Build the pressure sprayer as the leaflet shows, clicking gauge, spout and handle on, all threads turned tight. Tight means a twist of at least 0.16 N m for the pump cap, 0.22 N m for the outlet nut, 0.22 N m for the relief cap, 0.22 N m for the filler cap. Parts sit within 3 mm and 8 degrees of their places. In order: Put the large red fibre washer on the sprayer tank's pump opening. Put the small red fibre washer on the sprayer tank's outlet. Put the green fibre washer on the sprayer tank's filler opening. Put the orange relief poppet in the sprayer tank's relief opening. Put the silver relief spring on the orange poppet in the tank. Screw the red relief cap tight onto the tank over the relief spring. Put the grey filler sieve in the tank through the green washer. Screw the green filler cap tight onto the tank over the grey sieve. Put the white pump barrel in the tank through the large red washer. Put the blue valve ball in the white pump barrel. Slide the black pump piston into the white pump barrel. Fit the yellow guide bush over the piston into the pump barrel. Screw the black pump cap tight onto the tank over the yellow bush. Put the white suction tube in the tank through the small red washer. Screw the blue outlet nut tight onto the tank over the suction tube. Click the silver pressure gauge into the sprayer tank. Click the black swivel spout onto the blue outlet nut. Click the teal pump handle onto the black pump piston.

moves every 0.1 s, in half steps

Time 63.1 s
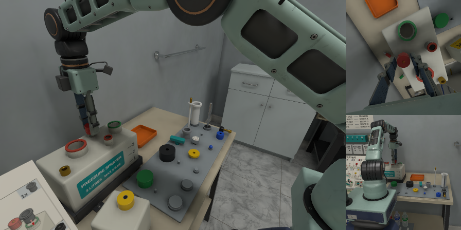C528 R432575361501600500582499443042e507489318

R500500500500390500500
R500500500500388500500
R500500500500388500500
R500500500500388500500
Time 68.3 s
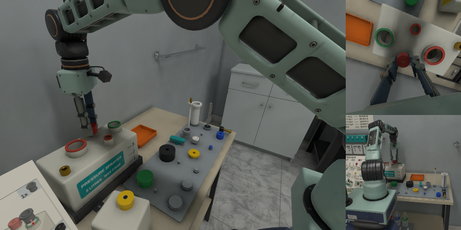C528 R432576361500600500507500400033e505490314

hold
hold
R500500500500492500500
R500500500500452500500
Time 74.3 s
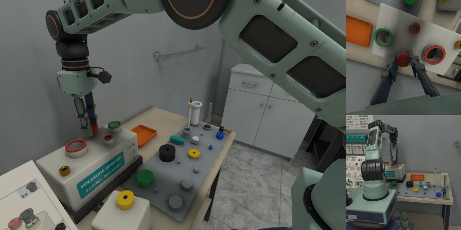C528 R433576361500600500504500400032e505489314

R500500500500524500500
R500500500500542500500
R498500499500532500500
hold
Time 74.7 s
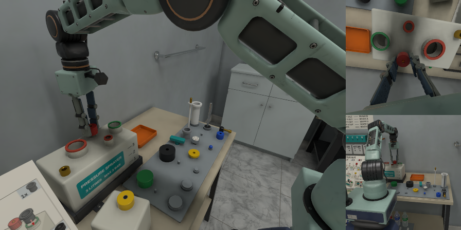C528 R432576361500600500485500401033e505490313

hold
R500500500500504500511
hold
hold
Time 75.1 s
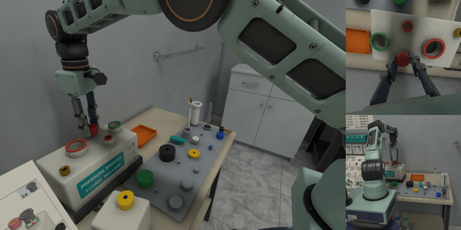C528 R432576361500600500484500401040e504490313

hold
hold
hold
R500484500
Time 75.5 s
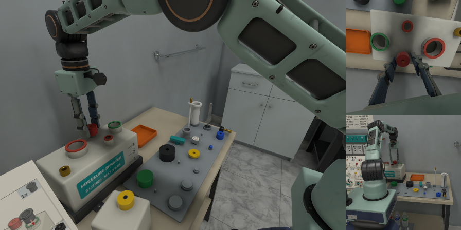C528 R432576361500600500483500401044e504490313

R502466501
R513450506500494500500
R527446515500484500500
R561466534498466499500
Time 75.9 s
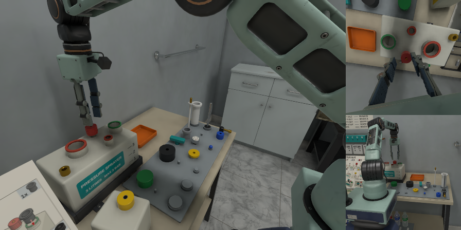C528 R437566364500600500492500400044e508486313

R590492552498450499517
R604514561500442500500
R605528559500440500500
R603536558500440500500
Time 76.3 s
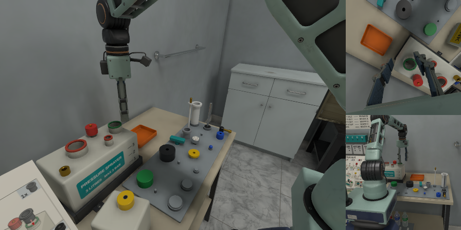C528 R459570377500600499535499406061e519475318

R604540561500440500500
R603538560501442498500
R603540558501442498500
R603540558500442500500
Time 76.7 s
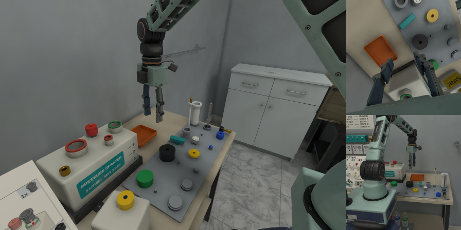C528 R482579390501600499573499431061e529470325

R601540558500442500500
R601544558501442498500
R599548557501444498500
R592550553502448501500
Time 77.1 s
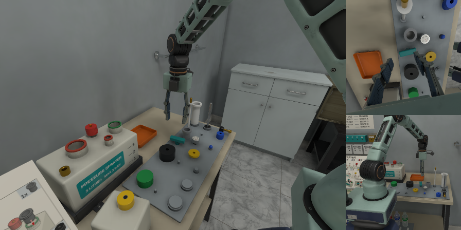C528 R505589402501600499595499468061e538471336

R583550548502452501500
R557546533500466500500
R530534518500482500500
R511518506
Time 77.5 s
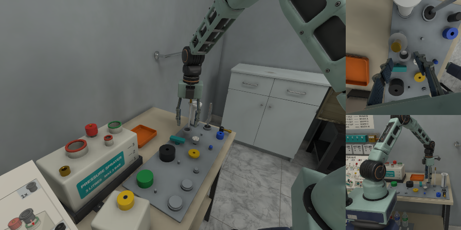C528 R515598408500600499600500490061e543474344

R504504501
R500500500
hold
hold
R501508503
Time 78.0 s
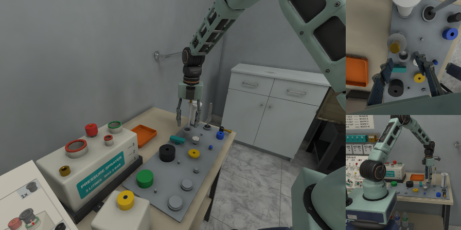C528 R515598408501600499599499490061e543474344

R501516504
R499522502
R500524500
R500522500
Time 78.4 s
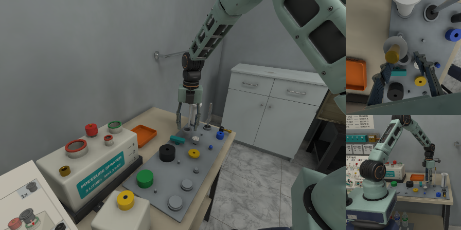C528 R516602409501600499599499490061e542476346

R500518500e501508509
R500510500e504504508
hold
hold
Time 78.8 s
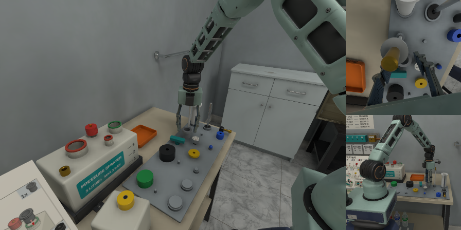C528 R516605409501600499599499490061e542477348

R500500500500500500477
hold
hold
hold
